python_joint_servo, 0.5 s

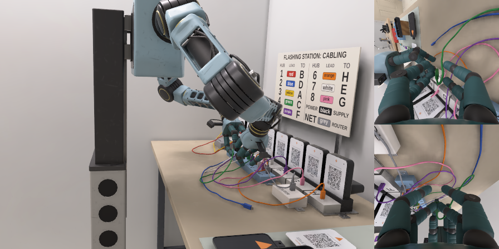R joints 20 54 -58 116 68 -54 -135, 338 -87 113, 0 57 -82, -100 0 0, 17, tips 19 -16 131, 19 17 131, -19 7 128, -19 -6 128. L joints 15 36 -57 111 66 -48 -45, 326 -40 133, 0 -77 -64, -2 64 -77, 23, tips 18 20 131, 19 -19 131, -19 -21 131, -19 21 131. Torso joints 841. Base. Camera -68 -1040 407, 20 96 -18, 98 -20 3
right.servo_j([0.354, 0.936, -1.006, 2.032, 1.195, -0.940, -2.350])
right.gripper.move(0.017)
right.move_thumb(0.019, -0.016, 0.131)
right.move_index(0.019, 0.017, 0.131)
right.move_middle(-0.019, 0.007, 0.128)
right.move_ring(-0.019, -0.006, 0.128)
left.servo_j([0.268, 0.626, -0.987, 1.937, 1.149, -0.844, -0.788])
left.gripper.move(0.023)
left.move_thumb(0.018, 0.020, 0.131)
left.move_index(0.019, -0.019, 0.131)
left.move_middle(-0.019, -0.021, 0.131)
left.move_ring(-0.019, 0.021, 0.131)
torso.move(0.841)
base.move(0.000, 0.000, 0.000)

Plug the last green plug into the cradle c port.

right.servo_j([0.355, 0.936, -1.006, 2.030, 1.197, -0.941, -2.351])
right.move_index(0.019, 0.016, 0.132)
right.move_middle(-0.019, -0.008, 0.120)
right.move_ring(-0.019, 0.008, 0.120)
left.servo_j([0.248, 0.616, -1.000, 1.939, 1.116, -0.823, -0.774])
left.gripper.move(0.005)
left.move_thumb(0.018, 0.010, 0.131)
left.move_index(0.019, -0.010, 0.131)
left.move_middle(-0.019, -0.016, 0.131)
left.move_ring(-0.019, 0.013, 0.131)
